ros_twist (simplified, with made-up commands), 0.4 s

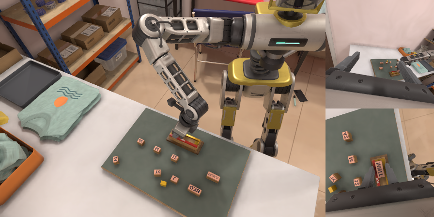R 336 -363 81, -13 -33 -93, -93 37 0, 31. L 373 109 440, 66 -71 -24, -71 -70 13, 110. Base. Camera 801 -290 831, -60 -16 -78, -15 99 -8

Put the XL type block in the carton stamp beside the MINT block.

right_twist: {linear: {x: 0.001, y: 0.002, z: 0.022}, angular: {x: 0.00, y: 0.00, z: 0.00}}
right_gripper: {position: 0.031}
left_twist: {linear: {x: 0.000, y: 0.000, z: 0.000}, angular: {x: 0.00, y: 0.00, z: 0.00}}
left_gripper: {position: 0.110}
cmd_vel: {linear: {x: 0.000, y: 0.000}, angular: {z: 0.000}}
